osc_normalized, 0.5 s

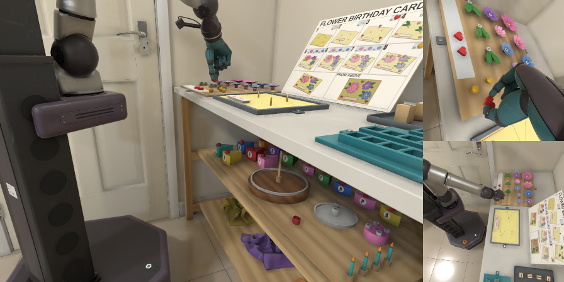R 425 -234 850, 0 0 -100, 99 17 0, 10, tips 15 28 124, 15 62 126, 7 43 71, -10 40 63, -21 40 57. Base. Camera -350 -697 901, 81 50 -31, 52 -85 0

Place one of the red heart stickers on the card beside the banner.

[-0.248, -0.378, -0.169, 0.000, 0.000, 0.000, 1.00, 0.000, 0.000, 0.000, 0.000, 0.000, 0.000, 0.000, 0.000, 0.000, 0.000, 0.000, 0.000, 0.000, 0.000, 0.000, 0.000, 0.000, 0.000]
